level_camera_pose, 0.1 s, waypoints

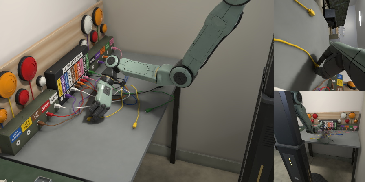R -213 861 1142, -62 77 -16, 24 0 -97, 0, tips 19 43 148, 22 70 150, 8 53 81, -13 49 72. Base. Camera 880, -1 54 84, 100 1 0
R447715535438577484524500403000t500500500i500500500m500500500r500500500 B500500500

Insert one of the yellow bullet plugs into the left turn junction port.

R447714535438577485524500403000t502516494i503483494m500500497r500501497
